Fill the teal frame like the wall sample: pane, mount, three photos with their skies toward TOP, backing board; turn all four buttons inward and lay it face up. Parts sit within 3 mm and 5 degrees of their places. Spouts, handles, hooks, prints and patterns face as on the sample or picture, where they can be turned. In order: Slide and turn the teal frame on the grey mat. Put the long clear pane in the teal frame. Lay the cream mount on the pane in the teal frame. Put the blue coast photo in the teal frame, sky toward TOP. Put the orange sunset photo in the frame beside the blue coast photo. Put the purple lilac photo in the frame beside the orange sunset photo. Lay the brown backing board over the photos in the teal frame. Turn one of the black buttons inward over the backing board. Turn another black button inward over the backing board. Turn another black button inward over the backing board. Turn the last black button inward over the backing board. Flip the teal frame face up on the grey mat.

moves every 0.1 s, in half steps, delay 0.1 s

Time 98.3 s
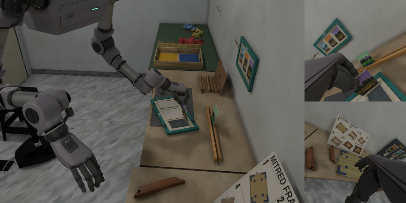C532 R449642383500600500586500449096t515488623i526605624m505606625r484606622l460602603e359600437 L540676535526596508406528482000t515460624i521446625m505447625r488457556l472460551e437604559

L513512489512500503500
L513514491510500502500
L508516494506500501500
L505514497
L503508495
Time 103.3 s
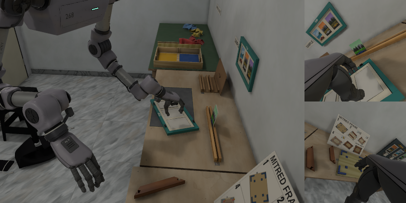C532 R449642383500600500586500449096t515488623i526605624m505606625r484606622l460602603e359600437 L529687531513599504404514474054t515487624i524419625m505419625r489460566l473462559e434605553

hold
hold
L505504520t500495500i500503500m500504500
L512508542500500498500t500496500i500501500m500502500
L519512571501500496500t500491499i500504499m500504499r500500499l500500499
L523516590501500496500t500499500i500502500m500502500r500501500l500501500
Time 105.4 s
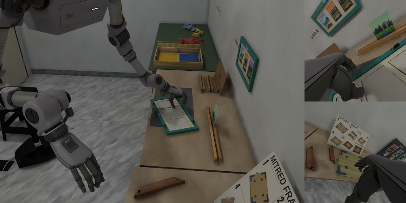C532 R449642383500600500586500449096t515488623i526605624m505606625r484606622l460602603e359600437 L539701573520598505406521474044t517482624i523423625m505424625r489460566l473462560e455599576

L496478501t496501501
L495460495t499500500
L493450494
L490450498
L490460498
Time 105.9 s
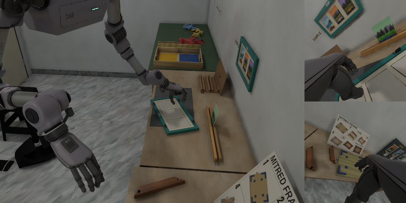C532 R449642383500600500586500449096t515488623i526605624m505606625r484606622l460602603e359600437 L538693573520598505406521474044t514482625i523423625m505424625r489460566l473462560e448595581

L495476497
L499488498
hold
hold
L500500500
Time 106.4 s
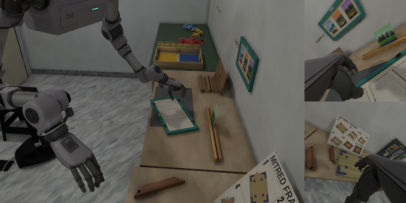C532 R449642383500600500586500449096t515488623i526605624m505606625r484606622l460602603e359600437 L536688572520598505406521474044t515482625i523423625m505424625r489460566l473462560e446593583

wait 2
Lt500501500i500499501
Lt500507501i501492502m500495501r500501505l500500501
Lt500518501i501485502m500486502r500498526l501502514
Lt501522500i502477499m500478500r498471550l499490538
Lt501521498i502480497m500481500r496443548l492458546
Lt501513497m500484498r495444527l487437527
Lt500507498m500491499r497461505l490452506
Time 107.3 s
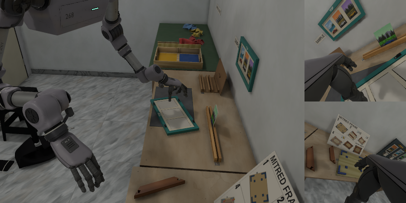C532 R449642383500600500586500449096t515488623i526605624m505606625r484606622l460602603e359600437 L537688572520598505406521474093t515507624i526397625m505401626r486421622l469438607e446593583

Lr499486498l495475494
Lr499492498l498491496
hold
L502492500500502502500t500493501i499506501m500503500r500502500l501506503
L505474503501508504500t500489501i499510501m500506500r501508500
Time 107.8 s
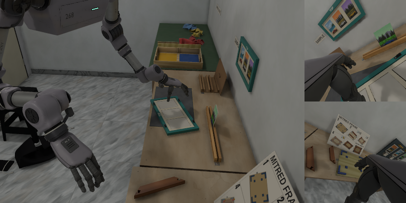C532 R449642383500600500586500449096t515488623i526605624m505606625r484606622l460602603e359600437 L537688572520598505406521475096t515512623i526395624m505394625r484394621l460399604e446593584

L515452506502516509500t500488501i499511501m500509500r501511500
L525426506501526513500t500489500i499510500m500510500r501511500l501505502
L538410505500536516500t500489500i499510500m500511500r501510500l501506502
L550408506501540519500t500489500i499510500m500511500r501510500l502508502
L565418504501542519500t500489500i499511500m500511500r501510500l502509501
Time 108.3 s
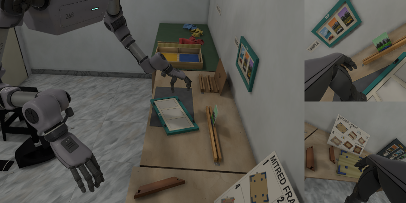C532 R449642383500600500586500449096t515488623i526605624m505606625r484606622l460602603e359600437 L543671573510599502401510497068t515494624i524413626m505409625r485411621l463411609e455577601

L578436503501540519500t500489500i499511500m500511500r501511500l502510500
L590454504501536519500t500490500i499511500m500511500r501511500l502510500
L595474501500532516500t500491500i499511500m500511500r501511500l502510500
L593492500500528515500t500491500i499506500m500511500r501511500l502510500
L595500499503526513500t500492500i499506500m500507500r500505500l501504500
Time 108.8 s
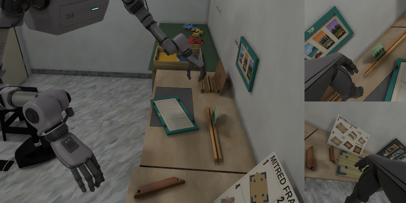C532 R449642383500600500586500449096t515488623i526605624m505606625r484606622l460602603e359600437 L564658574495600502405494530035t515478624i523430626m505426625r487428622l466427609e480567604

L595502499501526513500t500497500m500505500r500505500l501504500
L580502495500524510500t500501500i500502500m500501500l501503500
L557502496500518508500t500496499i500504499m500503499r500502500
L530502497501510504500t500498500i500501500m500502500
L511500499t500496499i500502499
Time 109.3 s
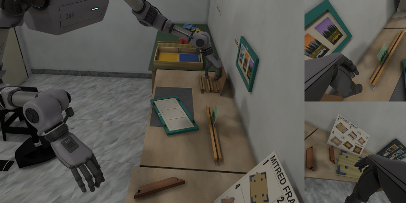C532 R449642383500600500586500449096t515488623i526605624m505606625r484606622l460602603e359600438 L584658574486599504413485548023t515472624i522436625m505433625r488434622l468433609e495578589

Lt500501500i500498500
Li500499500
hold
B502504503
B507513508
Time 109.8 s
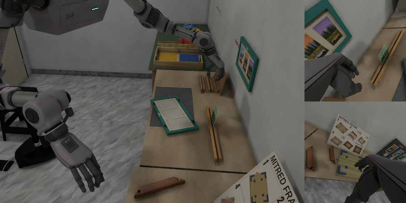C532 R449642383500600500586500449096t515488623i526605624m505606625r484606622l460602603e360600438 L584658574486599505414485548022t515472624i522435625m505434625r488434622l468433609e495578590

B514525514
B520535520
B524543525
B527551530
B529556533
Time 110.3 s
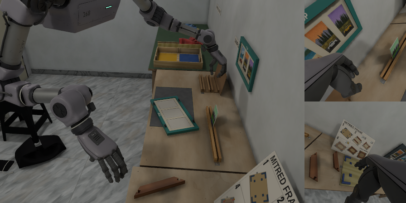C532 R472641395500600500589500455096t515488623i526605624m505606625r484606622l460602603e382600444 L594659594486599504410485542023t515472624i522435625m505434625r488434622l468433609e506578607

B530558533
B530556532
B529553531
B526549529
L500500500 B522542525
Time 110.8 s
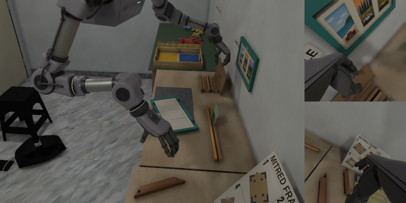C532 R512642420500600500594500466096t515488623i526605624m505606625r484606622l460602603e416600458 L609658633485599502406486531023t515472624i522435625m505434625r488434622l468433609e519578634

B518533519
B513523514
B506511507
hold
hold
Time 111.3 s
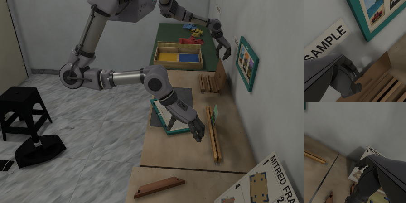C532 R529642433500600500596500471096t515488623i526605624m505606625r484606622l460602603e428600464 L614658651485599501404485526023t515472624i522435625m505434625r488434622l468433609e523578644

hold
hold
hold
L503502499
L514510499
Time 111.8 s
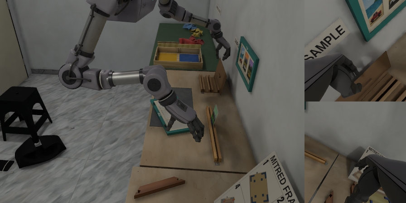C532 R528642433500600500596500471096t515488623i526605624m505606625r484606622l460602603e428600464 L614658651485599501404485526023t515472624i522435625m505434625r488434622l468433609e523579644

L528520499
L535532498
L532542499
L518546496
L505542498i500501500m500502500r500502500l500502500
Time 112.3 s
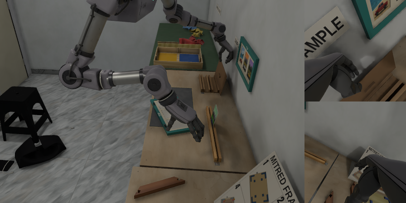C532 R528642433500600500596500471096t515488623i526605624m505606625r484606622l460602603e428600464 L621666650485599500404485526023t515472624i522435625m505434625r488434622l468433609e535585632

L497538501t500496500i500505500m500505500r500505500l501505500
L496532500m500505500l501505500
L497520501i500505500m500505500r500505500l501505500
Lt500497501i500505500m500505500r500505500l501505500
Lt500497501i500505500m500505500r500505500l501505500
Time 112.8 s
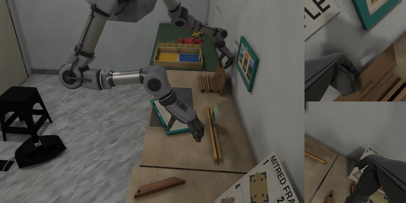C532 R528642433500600500596500471096t515488623i526605624m505606625r484606622l460602603e428600464 L620674650485599501404485526013t515468624i522440625m505440626r488440622l469439609e539587627

Lt500496500i500505500m500506500r500505500l501505500
Lt500494500i499505500m500506500r500505500l501505500
Lt500494500i499505500m500505500r500505500l501505500
Lt500495500
Lt500495498i500504498m500501499r500504500l501504500
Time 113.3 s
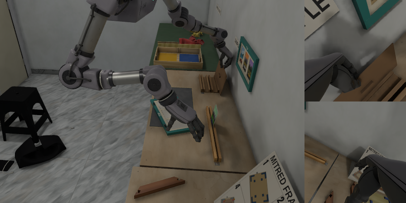C532 R528642433500600500596500471096t515488623i526605624m505606625r484606622l460602603e428600464 L620674650485599501404486526000t515463625i521446626m505448626r489448622l471447610e539587627

L498498499t501486494i499508496m500503497r500505500l501504500
L502482501t502479491i499512495m500505497
L504460500t502478490i499513494m500506497
L497440501t502479491r500505498
L481434497
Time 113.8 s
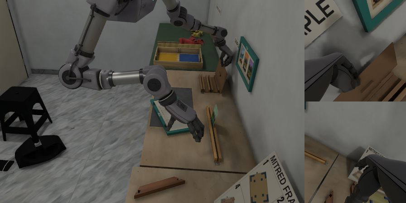C532 R528642433500600500596500471096t515488623i526605624m505606625r484606622l460602603e428600464 L621669650485599501404486526000t515460624i521447625m505449625r489452622l472452610e534585633

L450448483501498503500
L423470466499494506500
L405488457498492508500
L404494454499492506500
L407496453497492505500
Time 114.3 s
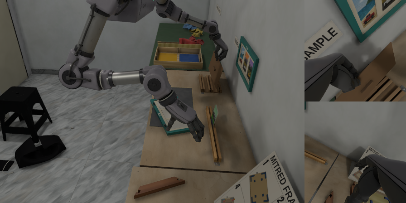C532 R528642433500600500596500471096t515488623i526605624m505606625r484606622l460602603e428600464 L603659643481598501404482521000t515461624i521447625m505450625r489453622l472452610e512574650

L408496451496492507500
L409496449498492508500
L410498448498490508500
L415498443498490508500
L415498439498492508500
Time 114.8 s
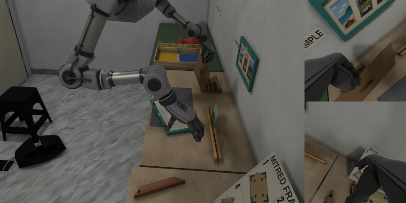C532 R528642433500600500596500471096t515488623i526605624m505606625r484606622l460602603e428600464 L579658629476597499404476514000t515461624i521447625m505450625r489453622l472452610e499563657

L419500435498492508500
L423500432498492508500
L426500427498492508500
L429502424500492509500
L432502423500492509500t503479491m500504498r500504498
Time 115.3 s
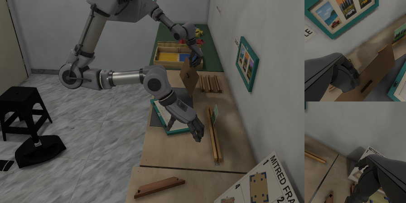C532 R528642433500600500596500471096t515488623i526605624m505606625r484606622l460602603e428600464 L557658611470595496405470507000t515461624i521447625m505450625r489453622l472452610e479574647

L434502420498492508500
L437502423499492506500
L441502428499492506500
L456502443499494506500
L471500462500496504500
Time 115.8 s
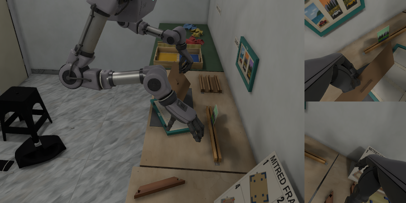C532 R528642433500600500596500471096t515488623i526605624m505606625r484606622l460602603e428600464 L540658591465593493406465500000t516461624i521447625m505450625r489453622l472452610e456589614

L485500481
L494500494499500502500
hold
hold
B500498500
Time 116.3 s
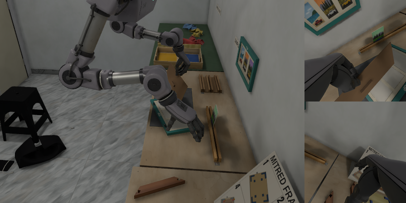C532 R528642433500600500596500471096t515488623i526605624m505606625r484606622l460602603e428600464 L538658587463593493407463499000t516461624i521447625m505450625r489453622l472452610e454590609

B501491502
B503477507
B506461511
B508450514
B508446515
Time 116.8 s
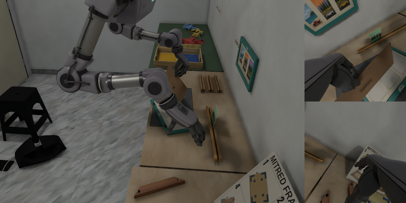C532 R528642423500600500596500473096t515488623i526605624m505606625r484606622l460602603e427600448 L534658577464593492407463497000t516461624i521447625m505450625r489453622l472452610e450590594

B508448515
B507456513
B504470509
B502487503
hold
